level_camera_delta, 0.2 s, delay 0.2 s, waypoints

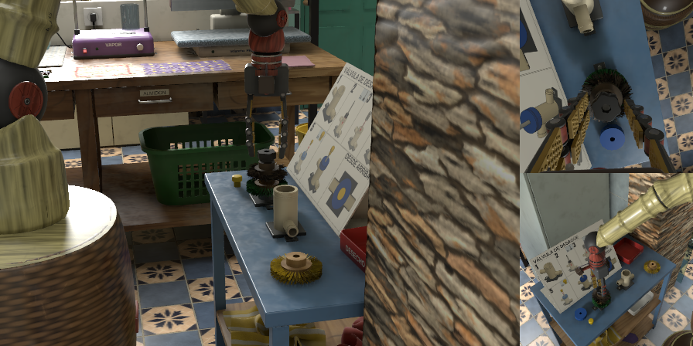R 10 463 1509, -1 100 -1, -100 -1 2, 50. Camera 588, 0 33 94, 100 1 0

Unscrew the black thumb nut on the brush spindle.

R500501500500538499482
